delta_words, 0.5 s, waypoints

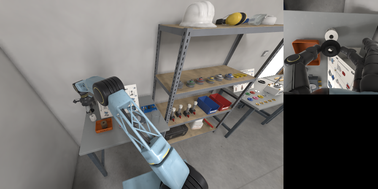R -487 715 677, -1 100 2, -27 -2 96, 53, tips 0 -39 176, 30 95 176, 0 37 178, -30 95 176. Camera 1656, 0 61 79, 100 0 0

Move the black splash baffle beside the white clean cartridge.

R left 1 down 8 away 5 tipaway 0 close 14t500507499i500500500m500488498r500500500
